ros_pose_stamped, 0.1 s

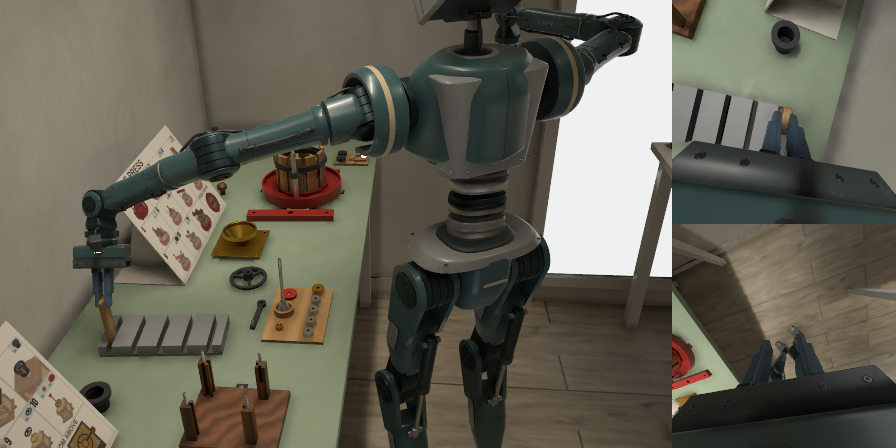R 422 -378 330, 0 -1 -100, -59 -81 1, 34. L 172 797 128, -43 20 -88, 42 91 0, 9. Base. Camera -1088 759 973, 80 -32 -51, -39 -92 -4
right_pose: {position: {x: 0.4218, y: -0.3780, z: 0.3297}, orientation: {x: 0.951, y: -0.308, z: 0.001, w: 0.004}}
right_gripper: {position: 0.0340}
left_pose: {position: {x: 0.1715, y: 0.7975, z: 0.1277}, orientation: {x: -0.206, y: -0.948, z: -0.054, w: 0.238}}
left_gripper: {position: 0.0090}
base: {forward: 0.0000, left: 0.0000, turn_left: 0.000}

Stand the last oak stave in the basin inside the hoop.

right_pose: {position: {x: 0.4217, y: -0.3782, z: 0.3298}, orientation: {x: 0.951, y: -0.308, z: 0.001, w: 0.004}}
left_pose: {position: {x: 0.1773, y: 0.7904, z: 0.1621}, orientation: {x: -0.214, y: -0.946, z: -0.057, w: 0.238}}
left_gripper: {position: 0.0000}
base: {forward: 0.0002, left: 0.0000, turn_left: 0.000}
